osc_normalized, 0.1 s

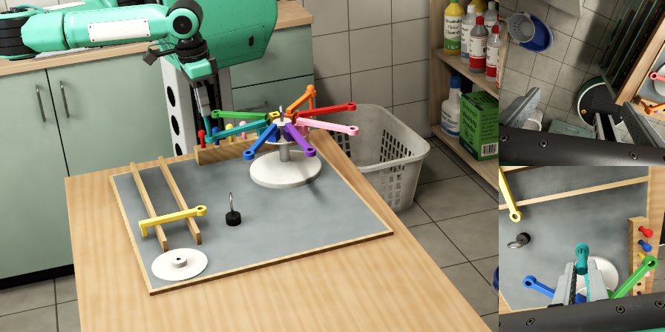R 528 -230 1071, 3 7 -100, -99 15 -2, 16. L 568 348 1238, 0 0 -100, 0 -100 0, 110. Base. Camera 2109 -820 1794, -81 35 -46, 44 89 -9

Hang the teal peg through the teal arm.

[0.000, 0.001, -0.006, 0.000, 0.000, 0.000, 1.00, 0.000, 0.000, 0.000, 0.000, 0.000, 0.000, -1.00, 0.000, 0.000, 0.000]
